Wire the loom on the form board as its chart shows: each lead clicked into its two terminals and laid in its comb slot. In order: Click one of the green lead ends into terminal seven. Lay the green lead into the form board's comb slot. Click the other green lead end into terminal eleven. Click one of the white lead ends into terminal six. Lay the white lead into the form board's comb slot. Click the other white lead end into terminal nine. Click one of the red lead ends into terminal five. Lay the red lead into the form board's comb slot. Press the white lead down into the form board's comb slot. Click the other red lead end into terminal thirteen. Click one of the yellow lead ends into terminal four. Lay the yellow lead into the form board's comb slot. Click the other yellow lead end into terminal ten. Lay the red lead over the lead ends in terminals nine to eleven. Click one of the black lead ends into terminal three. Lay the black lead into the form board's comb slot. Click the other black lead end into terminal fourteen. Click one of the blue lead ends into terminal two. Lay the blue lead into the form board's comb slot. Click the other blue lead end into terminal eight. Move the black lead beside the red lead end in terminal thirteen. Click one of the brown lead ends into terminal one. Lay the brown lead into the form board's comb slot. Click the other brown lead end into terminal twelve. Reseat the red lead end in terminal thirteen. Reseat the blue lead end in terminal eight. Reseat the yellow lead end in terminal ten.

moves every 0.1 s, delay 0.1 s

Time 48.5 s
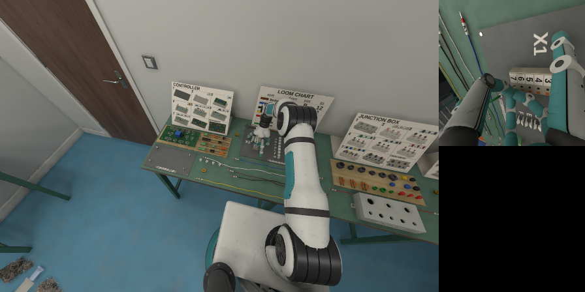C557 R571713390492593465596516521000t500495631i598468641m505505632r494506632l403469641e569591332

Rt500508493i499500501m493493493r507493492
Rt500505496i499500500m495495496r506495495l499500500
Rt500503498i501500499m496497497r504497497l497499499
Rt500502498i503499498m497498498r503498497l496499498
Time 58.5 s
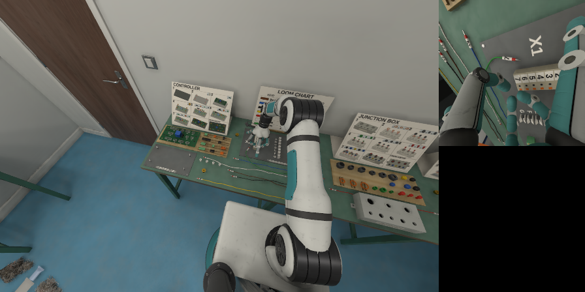C557 R567711389489596475599511501018t500483633i613463629m510514632r490514633l387464629e568581329

R487506496507516496500
R487507496507516496500
R487507496506516496500
R487506496506517495500
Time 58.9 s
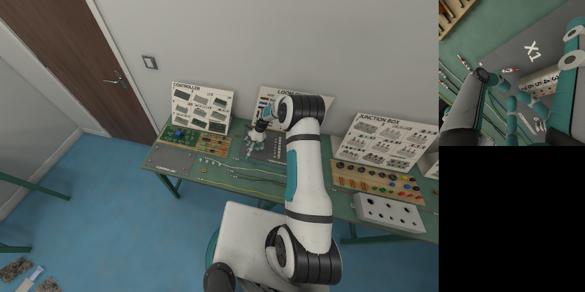C557 R561714388491599488597507478018t500483633i613463629m510514632r490514633l387464629e564577327

R487506496506517495500
R487507495505516495500
R488507496504514495500
R491508497503512495500
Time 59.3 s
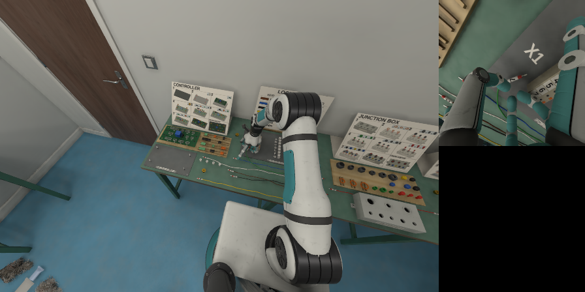C557 R555718387496600497589502455018t500483633i613463629m510514632r490514633l387464629e559575326

R494510498502508497500
R498511498
R499508500
R496504504
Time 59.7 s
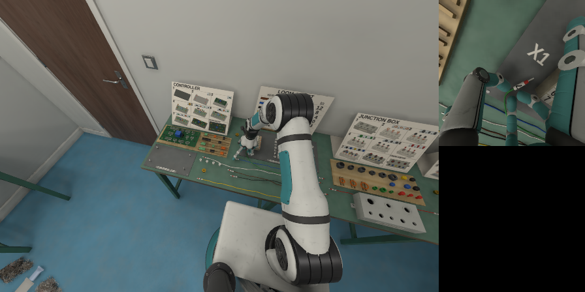C557 R553722387500600499585500447018t500483633i613463629m510514632r490514633l387464629e557577327

R493500507
R491499508
R492499509
R493500508500499500500
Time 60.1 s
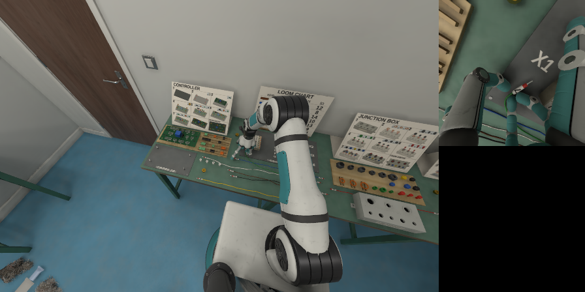C557 R550723391500600500585500447018t500483633i613463629m510514632r490514633l387464629e555580328

R497499506
R504499505
R507501503
R505502501
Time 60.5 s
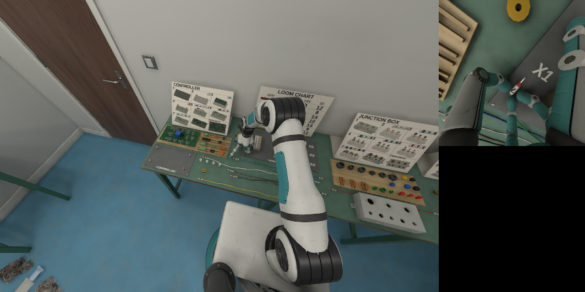C557 R550723393500600500585500447018t500483633i613463629m510513632r490514633l387464629e556582329

hold
R501500499
hold
hold
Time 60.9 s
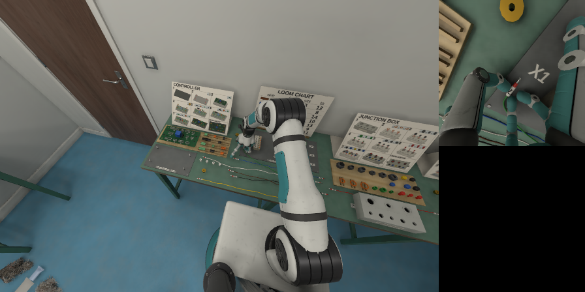C557 R550724393500600500585500447018t500483632i613463629m510513632r490513632l387464629e556582329

hold
R500499499500493500500
R500499499500487500500
R500499499500484500500
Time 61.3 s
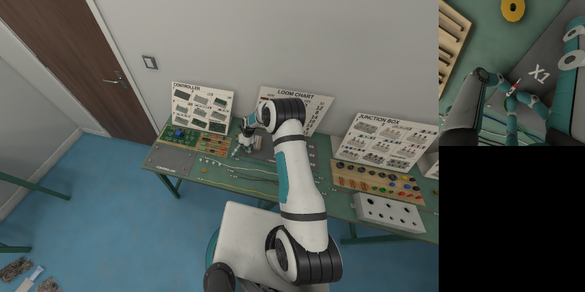C557 R550724393500600500588500453018t500483632i613463629m510513632r490513633l387464629e556582329

R500500499500484500500
R500501499500485500500r499501500
R501501499500486500500
Rt500500501
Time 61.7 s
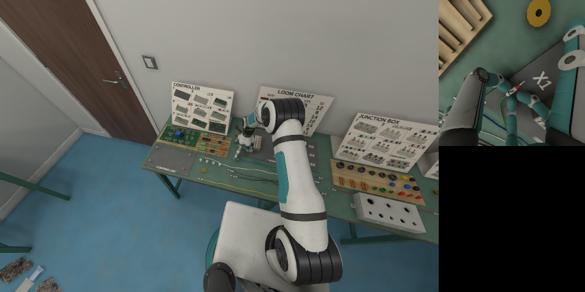C557 R550724394500600500597499477017t500483632i613463629m510513632r490513632l387464629e555582329

R501501498500497500500r500501501
Rr500501501
hold
Rt500501501m499499501r501500501
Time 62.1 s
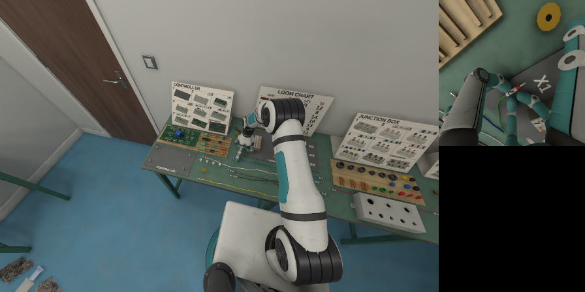C557 R550724394500600500598499480017t500484632i613463629m510513632r490514632l387464629e555582329

Rt500504501m498497501r503497501
Rm497496500
Rt500505500m497496500r503496500
Rt500505500m497496500r503496500
Rt500505500m497496500r503496500
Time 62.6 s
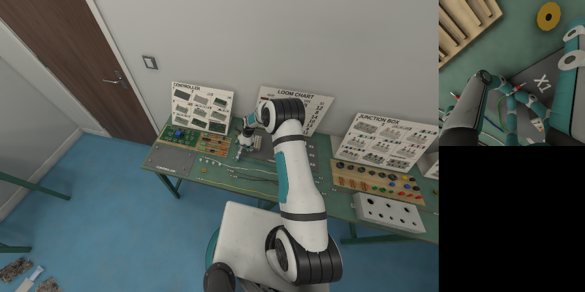C557 R550724394501600500598499480007t500489632i613463629m507509632r493510632l387464629e555582329

Rt500499500m499500500r501500500
Rt500501498i497501503m499499498r502499498l502501502
R501499499500501501500t500503497i494502505m498498497r502498497l506502505
R501494498500502501500i494502505
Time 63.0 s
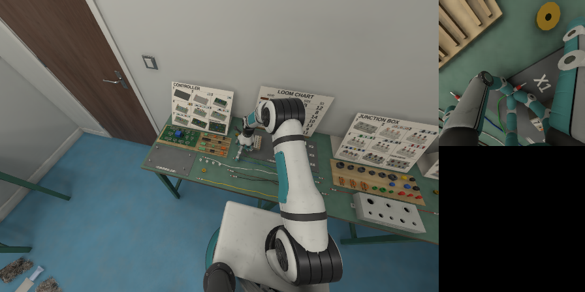C557 R550724394500600500598499480006t500490632i612464630m507509632r493509632l388464630e556582329

R501490497499502501500i494502505l506502505
R501489494499502501500t500502499i494502505l506502505
R502488487499504501500i494502505l506502505
R504486480498505501500i494502504l506502504
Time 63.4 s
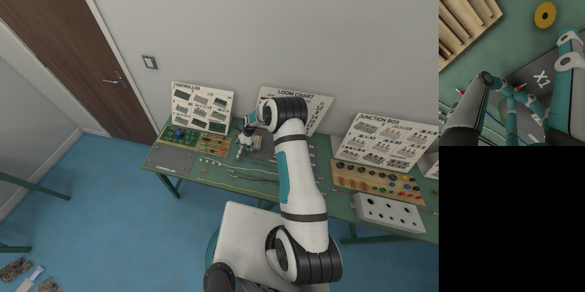C557 R550720391499600498597501475005t500491631i603466637m507509632r493509632l397467637e556578327

R508485477497505502500i494502504l507502504
R512487478497506502500
R518494483497506502500i495502503l506502503
R524502488497505502500
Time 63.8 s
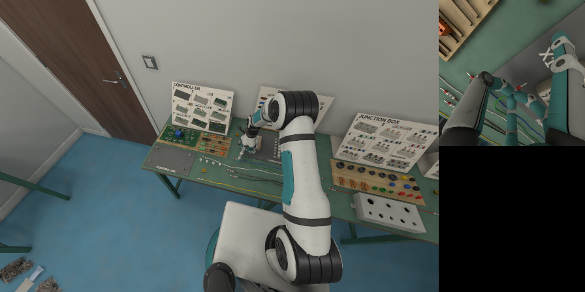C557 R555715383496600494594502467005t500491631i597468641m507509632r493509632l404469641e560571324

R524508492498504502500
R519510495499504502500
R510507497499502501500
hold
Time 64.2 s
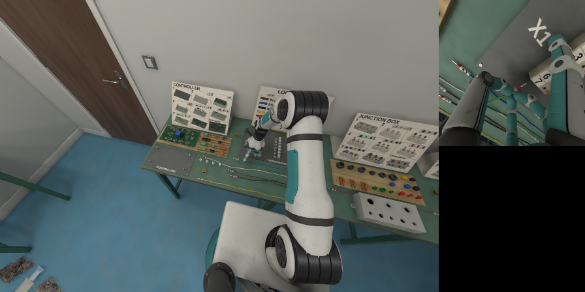C557 R563719380493599492593504462005t500491631i595469643m507509632r493509632l407470643e565574325

R501499499
hold
hold
hold
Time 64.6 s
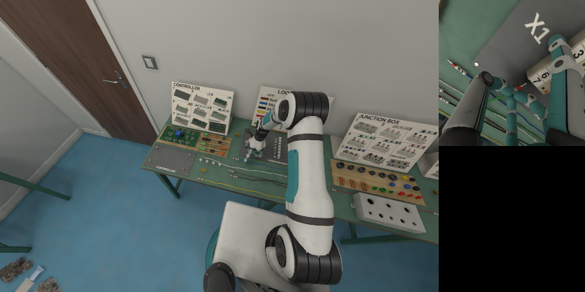C557 R563719380493599492593503463005t500491631i595469643m507509632r493509632l407470643e565574325

R502499501t500503498m496496496r503496497l499500500
R503499504501500500500t500506496i498501501m495494494r505494495l501500501
R503499505i497501501l502500502
R502499503i496501502m495493494l504501502
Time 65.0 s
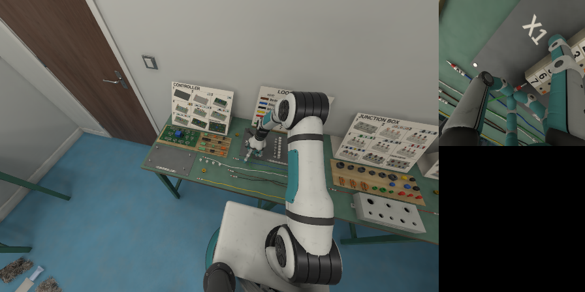C557 R564719382493600493593504463004t500491631i594470643m507509632r493509632l406470643e566574326

R501498502
R501497502500500499500i498501501
R500495503497500493500l501500500
R499493504495499487500
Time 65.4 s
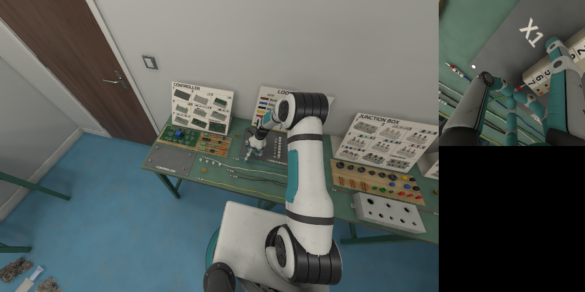C557 R564718383497599490593499463004t500492631i590471645m506509632r493509633l410471645e564575326

R497493506494499484500t500507495i499500500m496493495
R497493507494499483500
R497495507495499483500
R496495508496499483500
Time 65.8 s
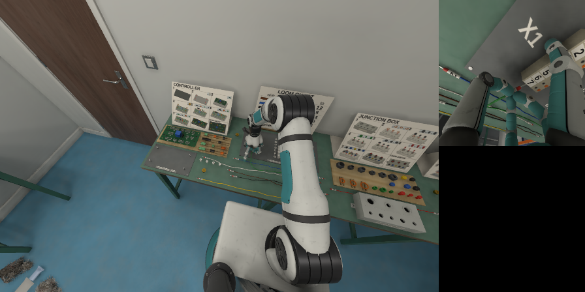C557 R563717384518597482591477465004t500492631i589471645m504510633r492509633l411471645e556580328

R496496508498499485500
R497497507499499488500
R500496506501499492500
R501495506
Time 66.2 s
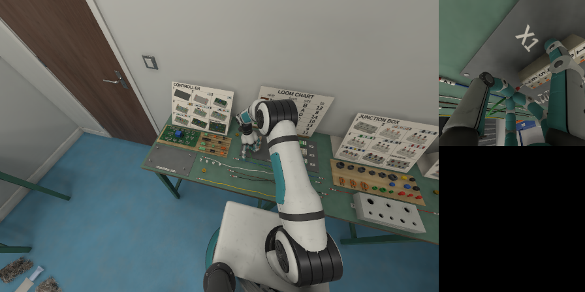C557 R562716386536591479585459467005t500493630i589471645m501511633r490508633l411471645e550585330

R502494506503498499500
R502495506503498499500
R502496505503499499500
R502497504t500504497m500491494r506497496
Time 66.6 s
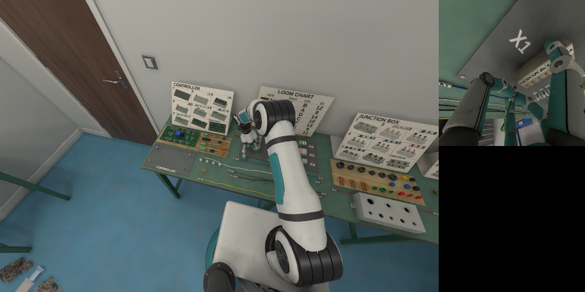C557 R563714389539591482584458467002t500493630i589471645m502512633r493506631l411471645e549584329

R502497503502500499500t500504498m500492495r503499498
R502498502t500503499m501493497r502500500l501501501
R500497498t500502499i501500500m501494497r502501500l499500500
R499495494
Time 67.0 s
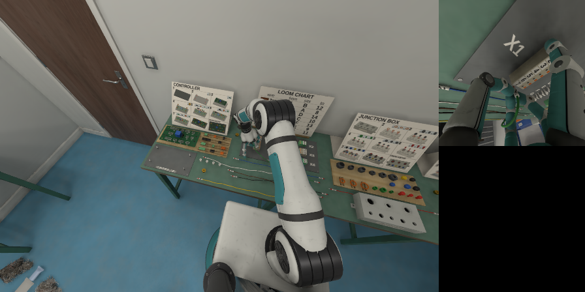C557 R563714390540590484584457466001t500493632i589471645m503511633r494504630l411471645e550584329

R499489494t500503498i502499500
R500485496500498502500l499500499
R502485499498492510500i501500499
R505487499496486518500
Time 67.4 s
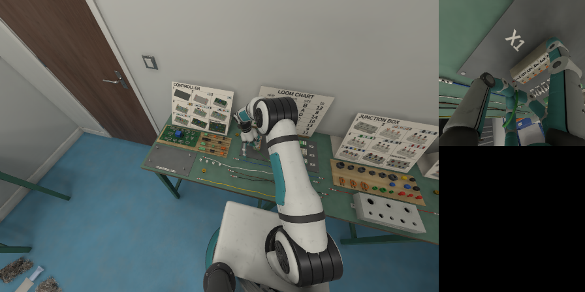C557 R563709389538591485586460468000t500494631i591470645m506507632r494505631l410471644e551578327

R509491501494482522500t500502498m496497497r503499499
R511496502492480523500t500503497i499500500m496496496r503498498l501500501
R513499504490480523500t500504497i499500501m496495496r504498498
R514500504489480521500t500505496i499500501r504497497
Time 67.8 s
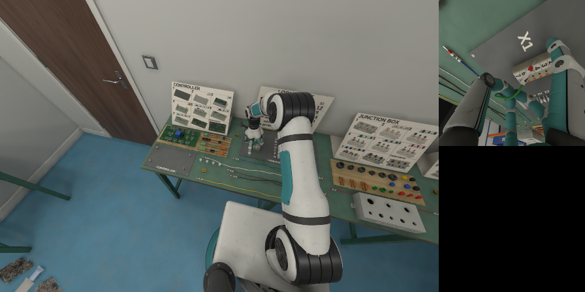C557 R565707390512598482599487496000t500494631i591471644m506507632r494505631l409471644e561577327

R513502503488482519500i499500501m495495495r505497497
R511504503489485516500t500506496m495495495l501500500
R507503501493491509500
R502500499
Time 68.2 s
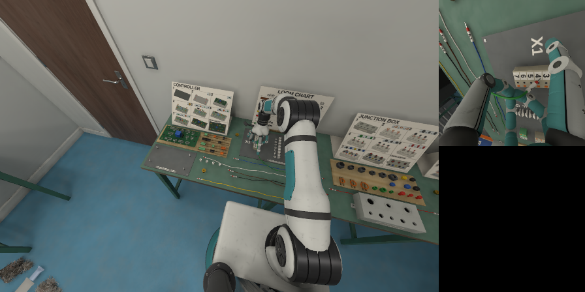C557 R569708391493594466597514520000t500495631i590471645m506506632r494505631l411471645e568588331

Rm494495495r505496496
R501498498500500500500
R501499499
hold
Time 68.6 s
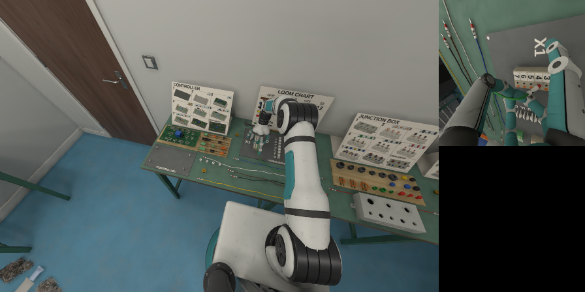C557 R569708391493593465596515521000t500495631i590471645m506506632r494505631l411471645e568588331

hold
hold
R497492495505495499500t500504496i499500500m495495495r505497497
R493487490510491498500t500503497m496496496r504498498
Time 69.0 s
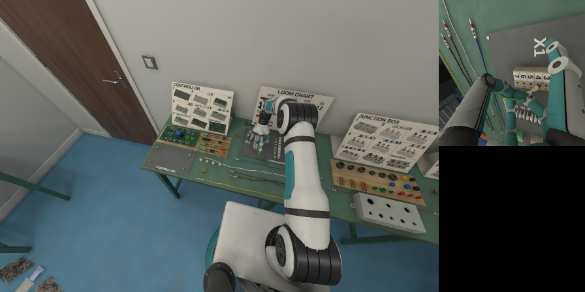C557 R569707390494594467596514524000t500495631i589471645m506506632r494505631l411471645e567585330

R488489484513488498500t500503498m496497497
R486498479514486499500t500503498r504499499
R486504477514486500500t500502498m496497497r503499499
R485507476514487501500
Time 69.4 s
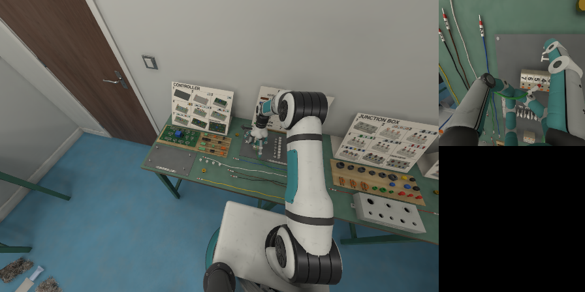C557 R564706385500599484590507542000t500494632i589471645m506506633r494505631l411471645e563569323

R488510479512489501500i501500500m497497497
R491513483509491501500l499500500
R496516489505495500500i502500499
R499518492l498500499
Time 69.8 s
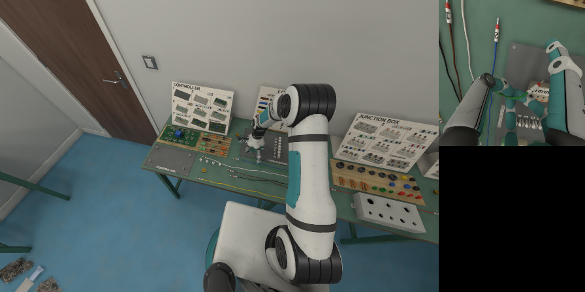C557 R559712377501600500583499556000t500494632i590471645m506506633r494505631l410471645e561564320

R500517495t500502499i502499499
R501514496l498499499
R501511497m497498498
R501510498i501500499
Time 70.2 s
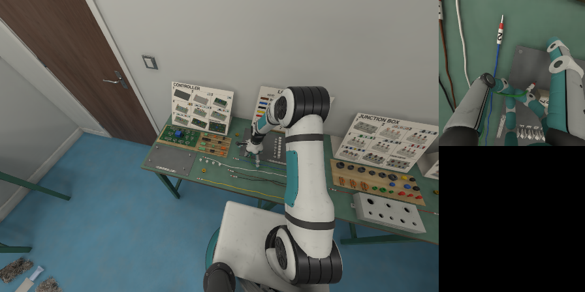C557 R559718376501600500583499556000t500494632i592470644m506506633r494505631l408470644e560568323

R500509499
R500509499l499500500
R501505499r503499499
Ri501500500
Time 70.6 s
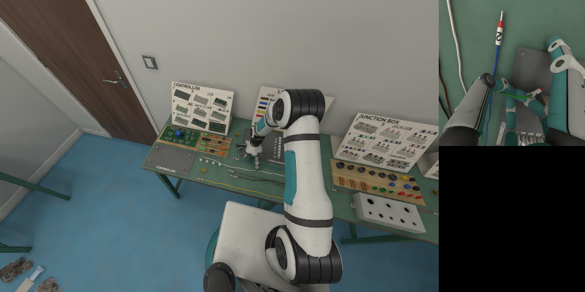C557 R559722376501600500583499556000t500494632i592470643m506506633r494505632l407469643e560571324

hold
hold
Ri502499499r503500499l498500498
Rt500497500i509497494m500502499r500504500l490497494
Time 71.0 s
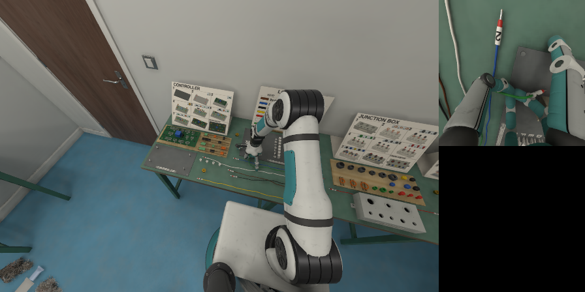C557 R559722376501600500583500556000t500494632i594470643m506506633r494505632l407469643e560571324

Rt500491500i513496492m503506499r497507500l485496491
Rt500490501i513496491m503507500r497508501l483495488
Ri511496491r497506501
Rl493498494
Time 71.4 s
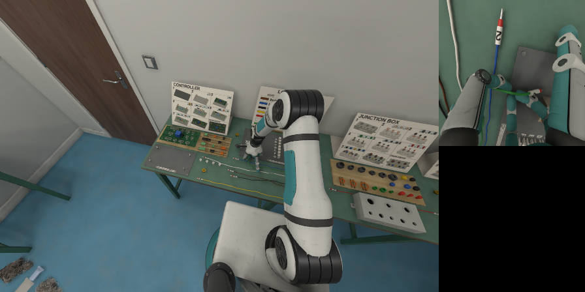C557 R559722376501600500583499556016t500484633i610464632m509513633r490513633l390464632e560571324

Rt500499500m501501500
Ri502499498
R500497499i501500499
R500493499
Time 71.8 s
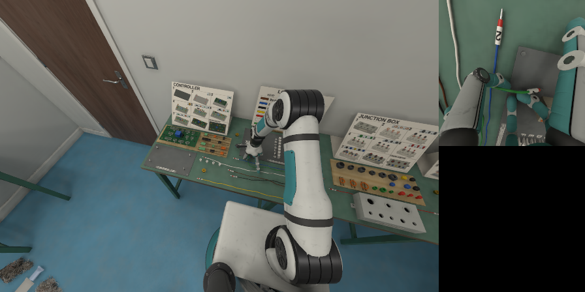C557 R559722376501600500583499556018t500483633i612463629m510513633r490514633l387464629e560571324

R501488499
R501483499
R500480499
R498480501
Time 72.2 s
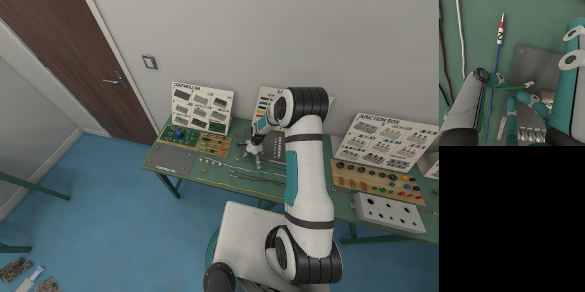C557 R559716376501600500583499556018t500483633i612464629m510514633r490514633l387464629e560567321

R498484502
R499492500
R500498499
hold
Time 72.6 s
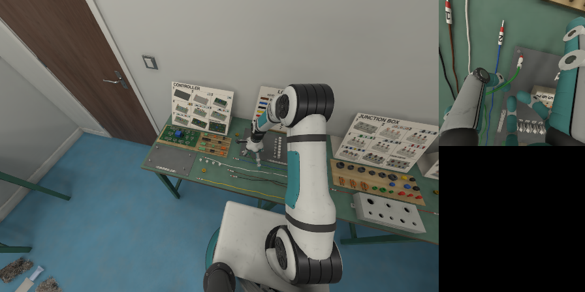C557 R558712376501600500583499556018t500483633i612464629m510514633r490514633l387464629e560564320

hold
hold
hold
hold
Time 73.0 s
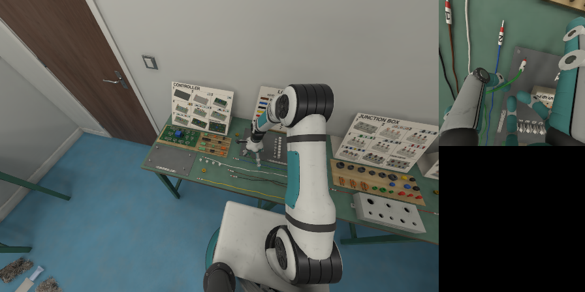C557 R558712376501600500583499556018t500483633i612464629m510514633r490514633l387464629e560564320

hold
hold
R501501499t500498500m501502500r499501500
R501503499t500495500m503504500r497504500
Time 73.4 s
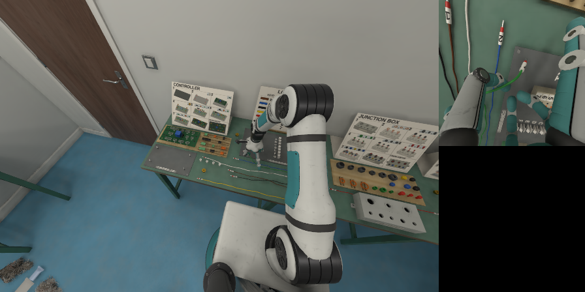C557 R558712376501600500583499556019t500483633i612464629m510514633r490514633l387464629e560564320

R501504499t500492500m505507500r495507500
R500503499t500490500m506509500r494509500
R499501498t500489501m507509501r493509501
R497499497t500489505m507509505r493509505
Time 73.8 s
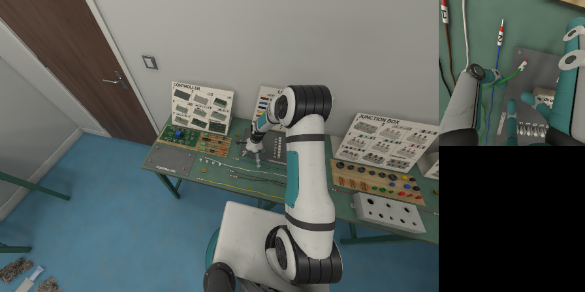C557 R558714376501600500583499556044t500469634i612464629m518524633r482524633l387464629e560566321

R497497497t500490507m507509508r494509508
R498495497
Rt500497503m502503503
Rr499501501
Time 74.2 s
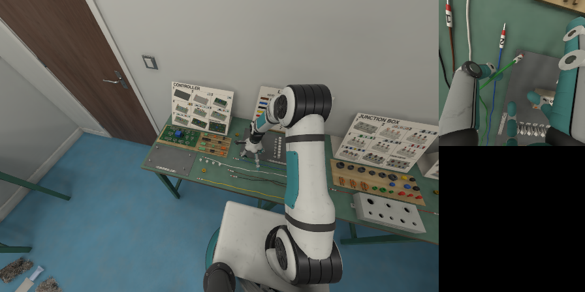C557 R557713376501600500583499556061t500461641i612464629m523531640r478531641l387464629e559564320

hold
hold
hold
hold
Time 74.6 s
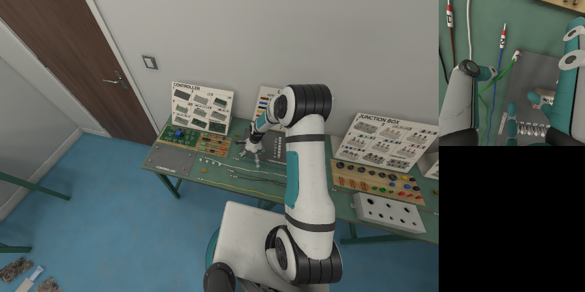C557 R557713376501600500583499556061t500461641i612464629m523531640r477531641l387464629e559565320

hold
hold
hold
hold
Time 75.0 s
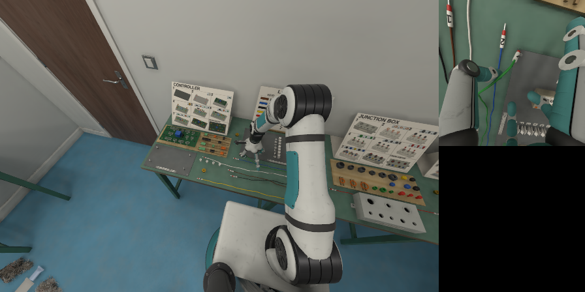C557 R557713376501600500583499556061t500461641i612464629m523531640r477531641l387464629e559565320

hold
hold
R502499500
R505499503500499501500
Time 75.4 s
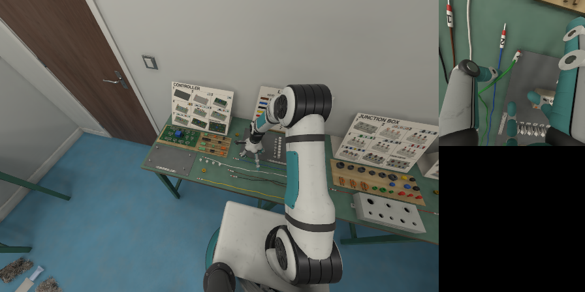C557 R557713376501600500583499556061t500461641i612464629m523531640r477531641l387464629e559565320

R509500506500497501500
R511500508500497500500
R512499509500497500500
R511499508500497501500
